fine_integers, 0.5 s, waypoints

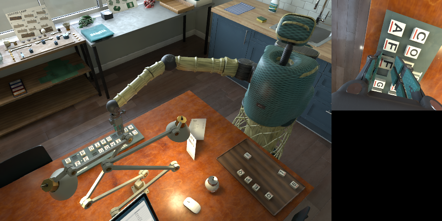R 868 -682 60, 0 -1 -100, 19 98 -1, 35. Base. Camera 1390 314 1301, -50 -50 -71, -68 73 -3
86815,-68187,5993,-3071,-31235,112,3531,0,0,0

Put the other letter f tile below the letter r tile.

86767,-68226,5231,-3069,-31233,105,2146,-14,6,2
